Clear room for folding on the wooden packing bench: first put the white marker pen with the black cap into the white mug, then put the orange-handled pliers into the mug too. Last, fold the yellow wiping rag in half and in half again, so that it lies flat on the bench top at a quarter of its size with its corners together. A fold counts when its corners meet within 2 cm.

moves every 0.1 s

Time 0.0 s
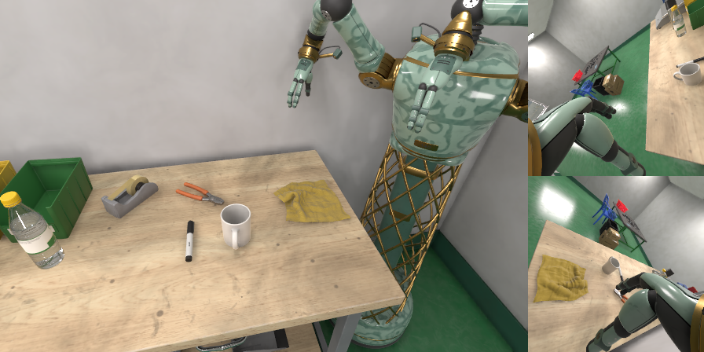C538 R532599477500600500445500416081t513490603i518589604m503590605e546529453 L580568389500600500555500584081t513510603i518411604m503411605e645525384

R502500500 L502500500
Rt506503501i500503499m500501500
Rt531522501i501508497m500508499
Rt549548489i503521488m500519496
Rt544570472i504527481m500530487 L502500501
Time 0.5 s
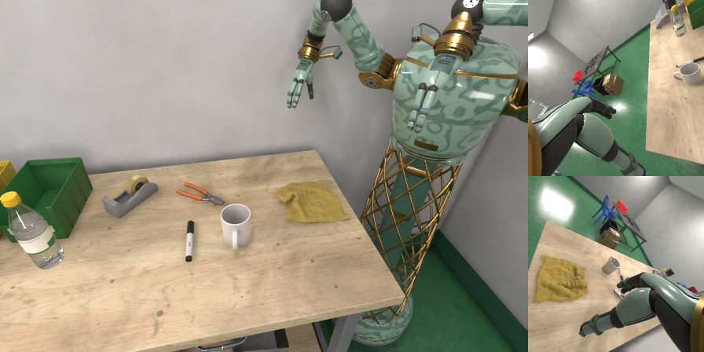C538 R532599477500600500445500416078t541507604i519597601m503598605e546529453 L580568389500600500555500584081t513510603i518411604m503411605e645525384

Rt512577460i504524481m500529483
Rt488558467i502515486m500516489
Ri501505494m500508493
Ri500502497m500505495
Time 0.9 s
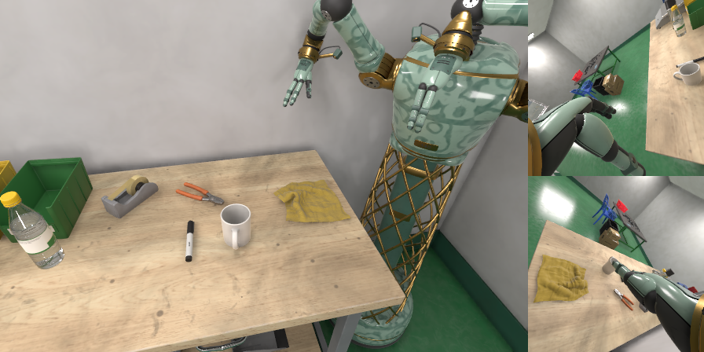C538 R532599477500600500445500416027t554583564i522620583m503624590e546529453 L580568389500600500555500584081t513510603i518411604m503411605e645525384

Rt493504498i500500499
R502501501i500500499 L502502500
R502505501t498501500e499506500 L502506500e498506500
R501511500i500500499e500512499 L502511500e498512500
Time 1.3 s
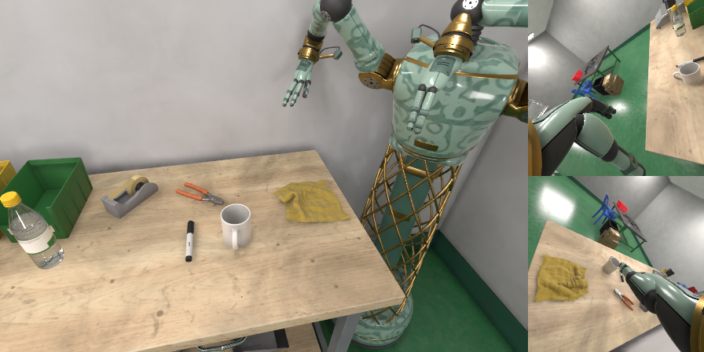C538 R532600477500600500445500416023t547587563i522617586m503628586e545530453 L580569389500600500555500584081t513510603i518411604m503411605e645526384

R501516500e500518499 L502516501e498518501
R502520500i501504495e499521500 L502520501e498521500
R502524501t500500499i501504495e497523501 L502525500e497522499
R502524501t501500499e497522501 L502524500e498522499
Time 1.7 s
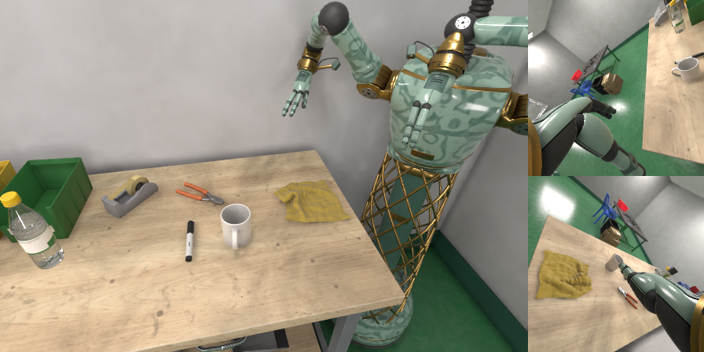C538 R532609477500600500445500416023t546587563i522617585m503628586e545538454 L580578389500600500555500584081t513510603i518411604m503411605e644534383

R501523500t500500499e499521500 L502523501e498521500
R501521500e499521500 L502521501e498521500
R502518501e500521499 L502519500e498521500
R502518501e500521499 L502519500e498521501
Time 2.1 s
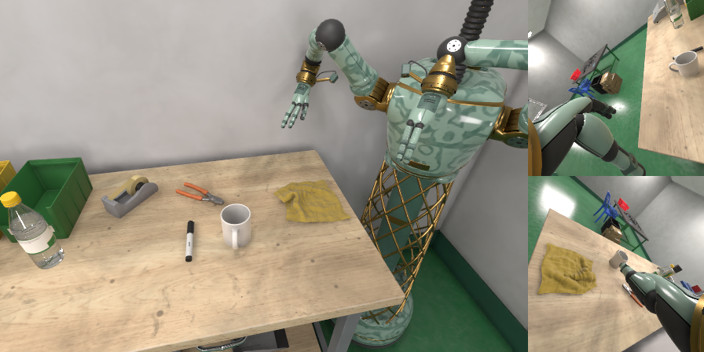C538 R532619477500600500445500416023t546587562i522618585m503628586e545547454 L580588389500600500555500584081t513510603i518411604m503411605e644543383

R502520500e500521499 L502521500e498521501
R501521500e499522500 L501522500e497521500
R501520500e499521499 L501520500e497521500
R502520501e499521499 L502519501e498521500
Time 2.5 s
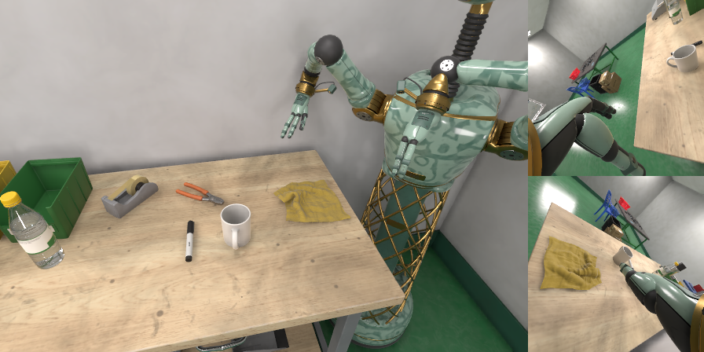C538 R532628477500600500445500416024t546587562i522618585m503628586e545556454 L580597389500600500555500584081t513510603i518411604m503411605e644552383

R502520501e500521500 L502520501e498521500
R502520500e500521499 L502520500e498521500
R501519500e500521499 L502519500e498521501
R501519500e500521499 L502520500e498521501
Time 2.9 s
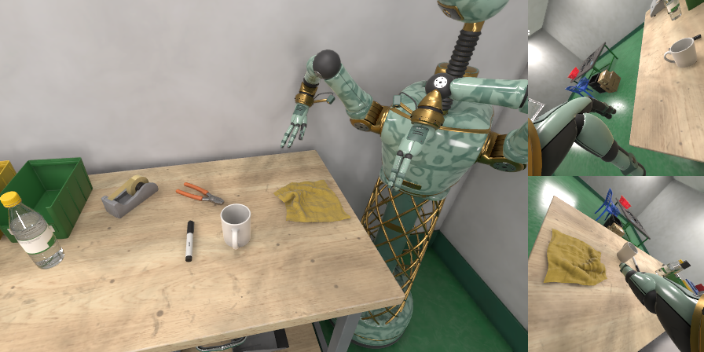C538 R532637477500600500445500416024t546587562i522618585m503628586e545565454 L580606389500600500555500584081t513510603i518411604m503411605e644561383

R502520500e499521500 L501521501e498521500
R502520501e499521500 L501520501e498521500
R501519501e500521499 L502519500e498521500
R501517500e501520498 L502517500e499521501
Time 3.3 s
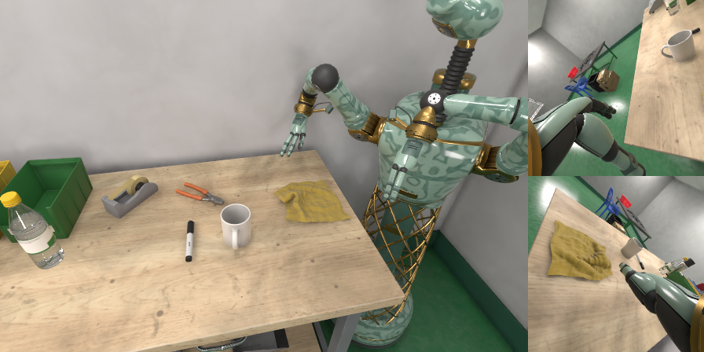C538 R532645477500600500445500416024t546587562i522618585m503628586e545574454 L580614389500600500555500584081t513510603i518411604m503411605e644570383

R502512500e502518497 L502513500e499518502
R502507500e501511498 L502507500e499511501
hold
Ri500502497
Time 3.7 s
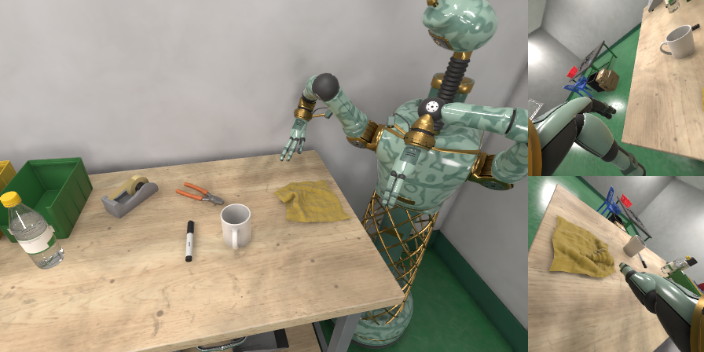C538 R532649477500600500445500416024t546587562i522618584m503628586e546579453 L580618389500600500555500584081t513510603i518411604m503411605e645575384

L501501501
hold
hold
R492501496501501501500
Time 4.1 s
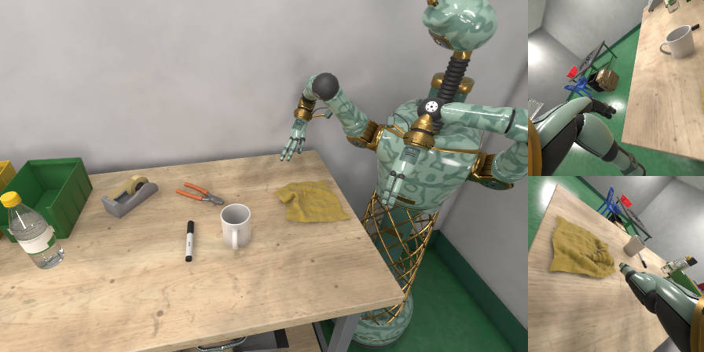C538 R532649477500600500445500416024t546587562i522618585m503628586e546579453 L580618389500600500555500584081t513510603i518411604m503411605e644575384

R481502491502503501500
R471503485503505501500
R463504482504506502500
R459504480504507502500
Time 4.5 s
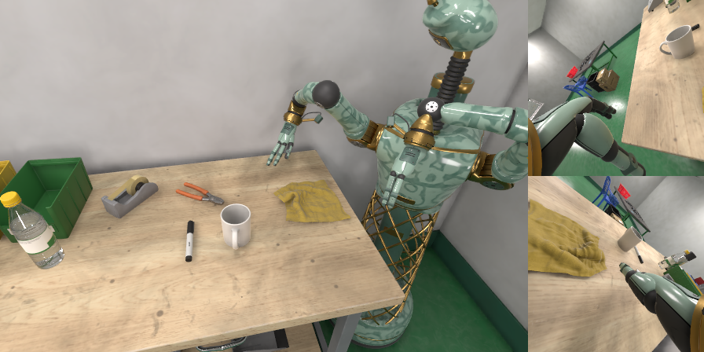C538 R520650472499600505440503420024t546587562i522618585m503628586e545582445 L580618389500600500555500584081t513510603i518411604m503411605e644575384

R458504479504507503500
R458504479504507503500
R458504479504507503500
R457504479504507503500
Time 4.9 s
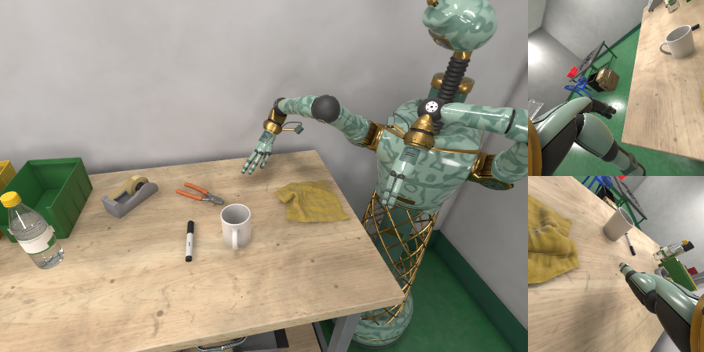C538 R501652463498599512432507427024t546587562i522618585m503628586e545588436 L580618389500600500555500584081t513510603i518411604m503411605e645575384

R457504479503506503500
R457504479503506503500
R457504479504507503500
R457504479504507503500
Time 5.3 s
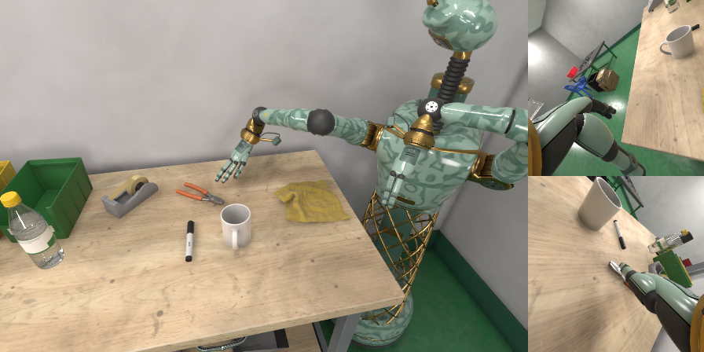C538 R481654454497598518425510435024t546587562i522618584m503628586e541597433 L580618389500600500555500584081t513510603i518411604m503411605e645575384

R457504479504507503500
R460506481504506503500
R464510484503505503500
R473515488502504503500
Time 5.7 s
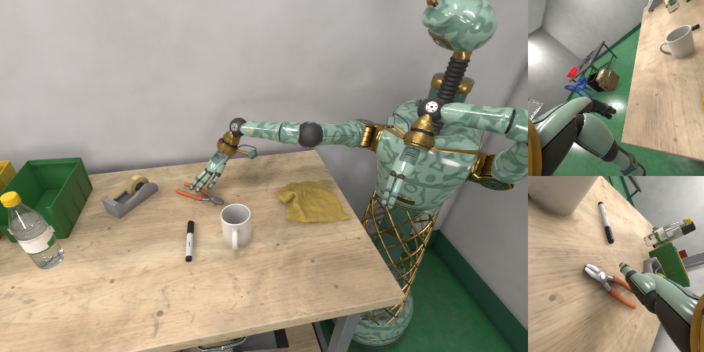C538 R463657445497597524419512443024t546587562i522618584m503628586e534607436 L580618389500600500555500584081t513510603i518411604m503411605e645575384

R482519493
R489519496
R495516499
R499508500i500502497
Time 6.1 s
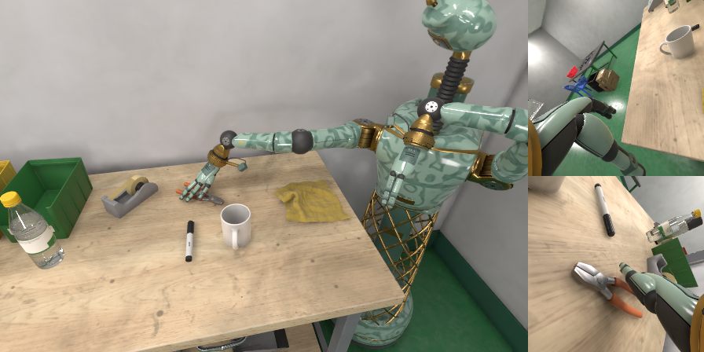C538 R457666443496597525418511444024t546587562i522619584m503628586e531615440 L580618389500600500555500584081t513510603i518411604m503411605e645575384

hold
hold
hold
R503500501
R504500501
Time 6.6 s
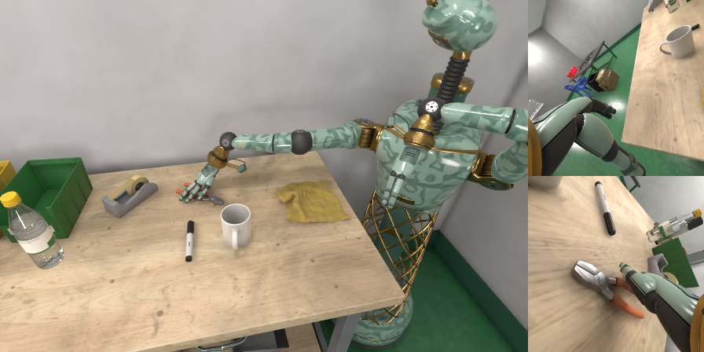C538 R457666443495597525418511444024t546587562i522618584m503628586e530616441 L580618389500600500555500584081t513510603i518411604m503411605e645575384

R509500506
R515499510
R520499513
R521499514
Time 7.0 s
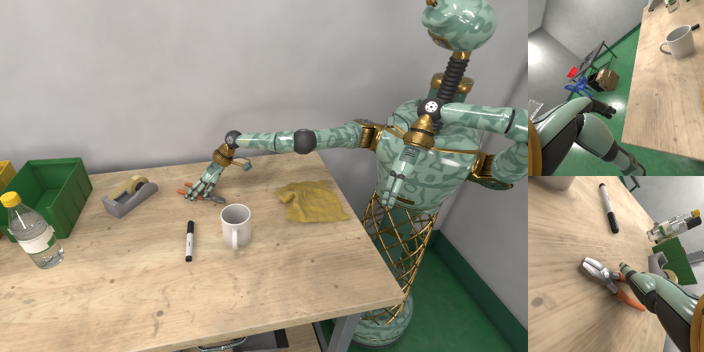C538 R461666447495597525418510444024t546587562i522619584m503628586e533612436 L580618389500600500555500584081t513510603i518411604m503411605e645575384

R521499514
R521500514
R520500514
R520500514m501500501
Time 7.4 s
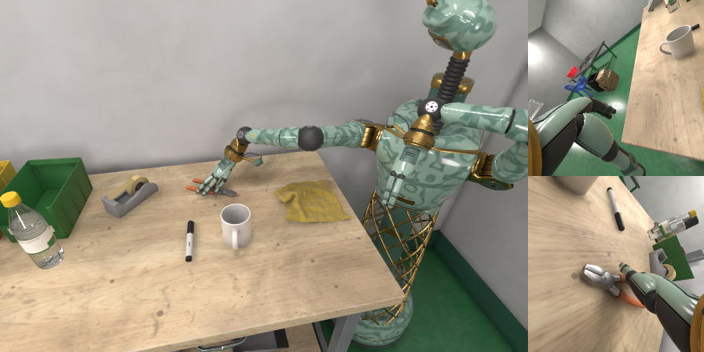C538 R470666452495597525418510444024t546587562i522619584m503629585e536607433 L580618389500600500555500584081t513510603i518411604m503411605e645575384

R520500514
R518496513
R511483507i501502497m500499500
R503469501i500500499
